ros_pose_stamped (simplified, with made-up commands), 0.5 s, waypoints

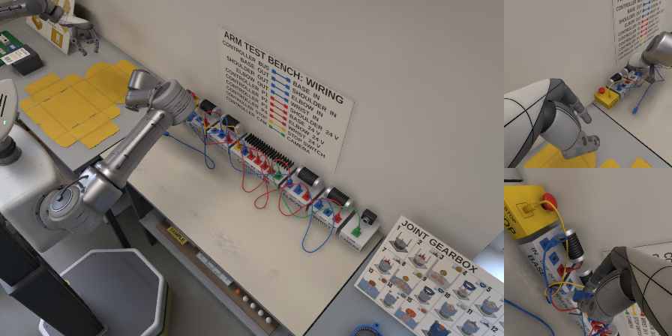R 652 20 953, 1 -57 -82, 100 4 -1, 2, tips 17 38 133, 17 63 135, 7 49 68, -11 47 60. L 522 419 1123, -13 -32 -94, -93 37 0, 12, tips 15 -31 134, 16 -71 135, 7 -47 80, -11 -43 71. Base. Camera 13 -914 2058, 44 42 -79, 69 -73 0
right_pose: {position: {x: 0.6521, y: 0.0203, z: 0.9532}, orientation: {x: 0.662, y: 0.687, z: -0.211, w: 0.213}}
right_gripper: {position: 0.0018}
right_thumb: {thumb_x: 0.0165, thumb_y: 0.0378, thumb_z: 0.1335}
right_index: {index_x: 0.0170, index_y: 0.0632, index_z: 0.1351}
right_middle: {middle_x: 0.0071, middle_y: 0.0486, middle_z: 0.0681}
right_ring: {ring_x: -0.0108, ring_y: 0.0470, ring_z: 0.0603}
left_pose: {position: {x: 0.5224, y: 0.4191, z: 1.1228}, orientation: {x: 0.552, y: -0.815, z: 0.099, w: 0.145}}
left_gripper: {position: 0.0122}
left_thumb: {thumb_x: 0.0153, thumb_y: -0.0306, thumb_z: 0.1340}
left_index: {index_x: 0.0161, index_y: -0.0711, index_z: 0.1351}
left_middle: {middle_x: 0.0068, middle_y: -0.0468, middle_z: 0.0798}
left_ring: {ring_x: -0.0108, ring_y: -0.0433, ring_z: 0.0713}
base: {forward: 0.0000, left: 0.0000, turn_left: 0.000}

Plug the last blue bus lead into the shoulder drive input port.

right_pose: {position: {x: 0.6963, y: -0.0209, z: 0.9210}, orientation: {x: 0.629, y: 0.634, z: -0.317, w: 0.319}}
right_gripper: {position: 0.0000}
right_thumb: {thumb_x: 0.0204, thumb_y: 0.0703, thumb_z: 0.1177}
right_index: {index_x: 0.0240, index_y: 0.0312, index_z: 0.1182}
right_middle: {middle_x: 0.0071, middle_y: 0.0487, middle_z: 0.0680}
left_pose: {position: {x: 0.5225, y: 0.4192, z: 1.1227}, orientation: {x: 0.552, y: -0.815, z: 0.098, w: 0.144}}
left_gripper: {position: 0.0120}
left_thumb: {thumb_x: 0.0151, thumb_y: -0.0307, thumb_z: 0.1340}
left_index: {index_x: 0.0159, index_y: -0.0705, index_z: 0.1349}
left_middle: {middle_x: 0.0066, middle_y: -0.0470, middle_z: 0.0799}
left_ring: {ring_x: -0.0108, ring_y: -0.0435, ring_z: 0.0709}
